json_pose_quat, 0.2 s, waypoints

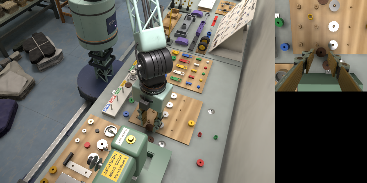R 664 -616 831, 0 0 -100, 99 -14 0, 45. Base. Camera 817 -1062 1590, -27 59 -76, 91 42 0
{"arm": {"position": [0.664, -0.616, 0.831], "rotation": [0.002, 0.753, 0.658, -0.001], "gripper": 0.045}, "base": [0.000, 0.000, 0.000]}

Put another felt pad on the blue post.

{"arm": {"position": [0.664, -0.616, 0.815]}}
